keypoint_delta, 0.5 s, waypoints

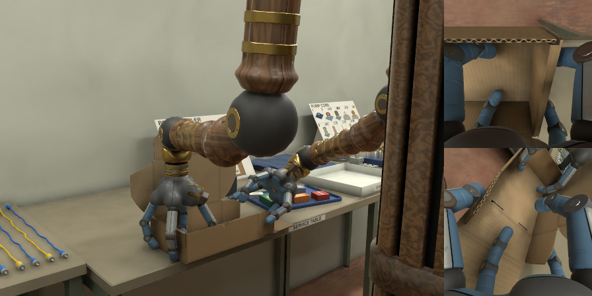R 81 391 1177, -69 45 -57, -64 -2 77, 156, tips 0 -81 180, 50 0 179, -1 94 179, -25 -1 180. L -110 423 1021, 1 100 0, -9 0 -100, 100, tips 0 62 179, 61 3 177, -2 -58 177, -61 1 179. Base. Camera 442, 0 17 99, 100 0 0

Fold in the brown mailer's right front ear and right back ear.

R503499505496501504502500497t500502500i500500499m500501500r502502499 L504514501491495484491503501t500500501i500492504m504492504r501500500 B500500500
